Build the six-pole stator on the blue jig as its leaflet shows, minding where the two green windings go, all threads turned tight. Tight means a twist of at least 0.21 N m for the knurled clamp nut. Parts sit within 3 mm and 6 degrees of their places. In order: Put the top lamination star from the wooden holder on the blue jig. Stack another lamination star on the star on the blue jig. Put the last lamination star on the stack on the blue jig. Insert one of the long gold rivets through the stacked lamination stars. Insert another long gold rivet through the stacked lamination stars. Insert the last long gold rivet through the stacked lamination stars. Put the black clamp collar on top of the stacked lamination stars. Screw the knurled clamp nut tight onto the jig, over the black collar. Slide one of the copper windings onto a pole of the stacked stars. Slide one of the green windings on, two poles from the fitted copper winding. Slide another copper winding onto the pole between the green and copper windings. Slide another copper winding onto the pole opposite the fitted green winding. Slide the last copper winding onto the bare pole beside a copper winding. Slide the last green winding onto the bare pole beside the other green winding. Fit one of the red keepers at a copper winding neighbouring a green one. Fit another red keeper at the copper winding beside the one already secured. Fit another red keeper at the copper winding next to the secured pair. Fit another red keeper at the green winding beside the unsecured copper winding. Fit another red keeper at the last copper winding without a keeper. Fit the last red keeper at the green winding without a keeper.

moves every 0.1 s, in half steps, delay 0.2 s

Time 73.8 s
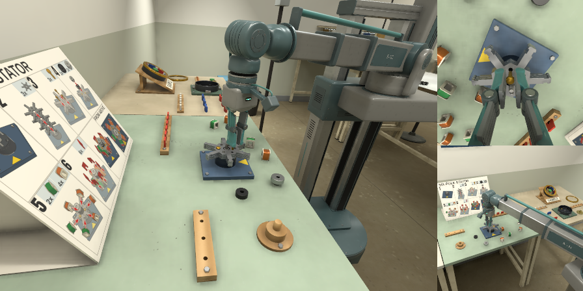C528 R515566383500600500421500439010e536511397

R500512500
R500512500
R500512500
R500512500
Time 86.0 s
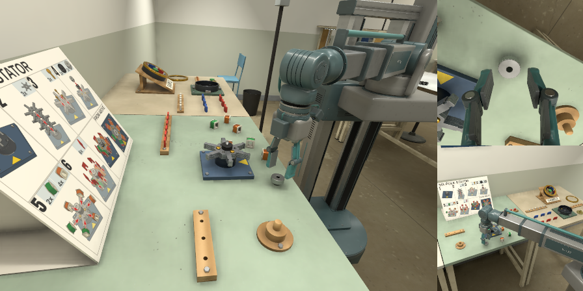C528 R543577371500600500561500421044e562520388

R500530500
R500518500500498500500
R500510500
hold
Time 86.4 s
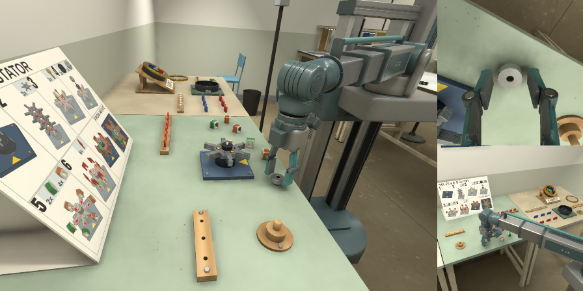C528 R543583371500600500561500421044e562525388

R500502500500500500460
R500500500500500500460
R500500500500500500460
hold
R500500500500500500462
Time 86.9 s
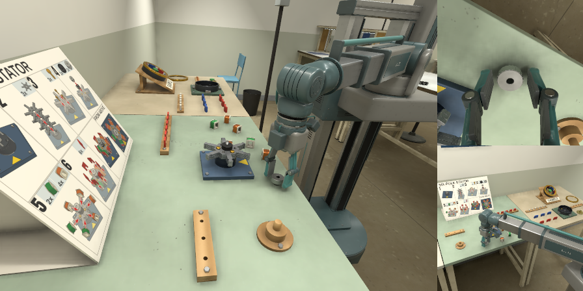C528 R543583371500600500562500421044e562526388

hold
hold
hold
hold
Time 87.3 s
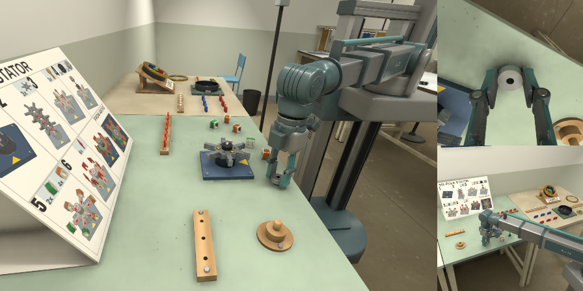C528 R543583371500600500562500421031e562526388

hold
R500484500
R497466501500494500500
R485440509500474500500
R468422517500450500500
R443416529500424500500
